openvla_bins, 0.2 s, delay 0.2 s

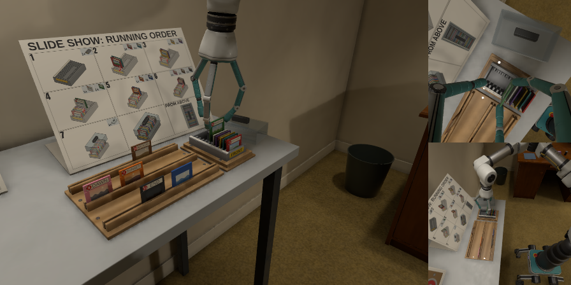R -4 -58 703, -9 85 52, 71 42 -57, 56, tips 0 -34 200, 30 17 199, -30 18 200. Base. Camera 350, 0 -89 -45

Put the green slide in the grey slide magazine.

128 134 131 128 128 128 60 128 128 128 128 128 128 128 128 128 128 128 128
